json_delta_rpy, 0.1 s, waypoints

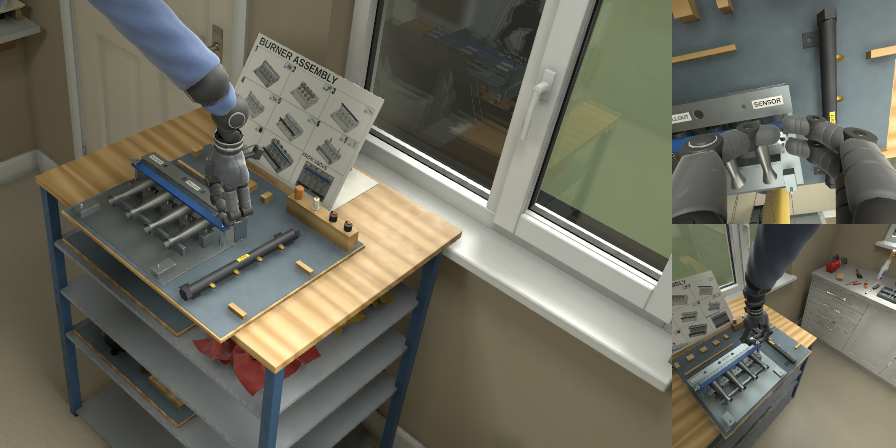R 348 -913 999, 0 0 -100, -88 -48 0, 3, tips 0 -16 159, 15 7 158, -15 13 161. Base. Camera -1074 -880 2131, 77 -15 -62, -10 -99 12

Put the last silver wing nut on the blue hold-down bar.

{"arm": {"position": {"x": -2.4, "y": -3.8, "z": -8.0}, "rotation": {"roll": -0.1, "pitch": -0.1, "yaw": -0.8}, "grip": 0.00, "thumb": {"thumb_x": 0.0, "thumb_y": 4.9, "thumb_z": -2.6}, "index": {"index_x": 0.0, "index_y": 0.3, "index_z": 0.1}, "middle": {"middle_x": 0.0, "middle_y": -7.0, "middle_z": -4.0}}, "base": {"forward": 0.0, "left": -0.4, "turn_left": 0.0}}
